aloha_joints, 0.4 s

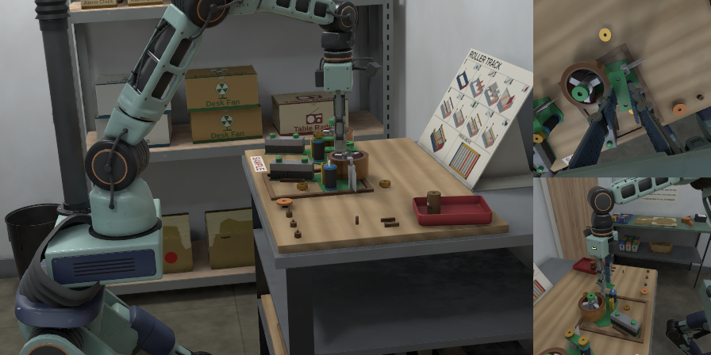R joints 15 27 45 88 -20 73 -133, 515 150 132, 0 0 -100, -24 -97 0, 22. Torso joints 219. Base. Camera 160 -1558 614, 10 95 -31, 99 -12 -5
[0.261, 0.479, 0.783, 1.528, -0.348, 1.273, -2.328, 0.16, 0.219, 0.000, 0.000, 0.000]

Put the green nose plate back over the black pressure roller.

[0.291, 0.469, 0.781, 1.582, -0.345, 1.229, -2.344, 0.11, 0.219, 0.000, 0.000, 0.000]
